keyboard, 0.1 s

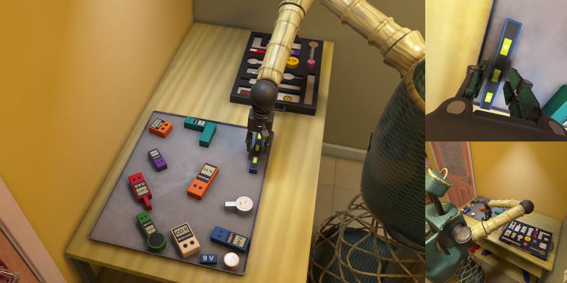R 157 1051 958, 0 100 0, -98 0 21, 44. Base. Camera 1899, 0 73 68, 100 0 0

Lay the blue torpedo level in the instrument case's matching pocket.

> f3
